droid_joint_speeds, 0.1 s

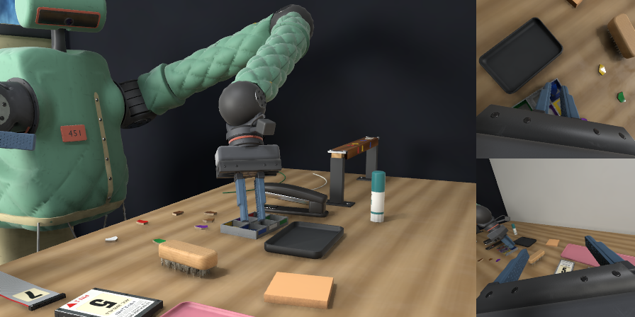R joints 9 42 35 123 -93 65 -29, 645 -536 201, 84 53 -9, 54 -83 17, 110. L joints 116 17 -117 105 92 -46 43, 749 -149 38, 29 -31 -90, -72 -69 0, 19. Torso joints 457. Camera 1185 -866 258, -54 83 -14, 84 54 -1

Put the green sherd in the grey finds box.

[0.00, 0.00, 0.00, 0.00, 0.00, 0.00, 0.00, 0.00, 0.18, -0.17, 0.03, 0.05, 0.03, -0.20, 0.60, 0.76, -0.002]
